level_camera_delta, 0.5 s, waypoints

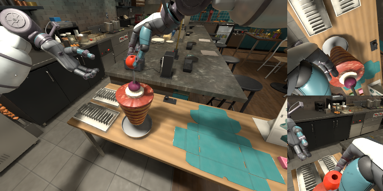R -40 155 391, -43 89 -18, -41 -1 91, 30, tips 23 23 154, 22 91 155, 9 56 79. L -226 189 426, 98 8 -18, 8 -100 -1, 43, tips 22 -26 153, 30 -89 155, 6 -89 155. Base. Head 6 41. Camera 624, 0 66 75, 100 0 0

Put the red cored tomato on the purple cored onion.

R499529501501500500484t501511499i501490498m500500500 L500500500500500500501t500500500i500500500m500500500 B500500500 E501500
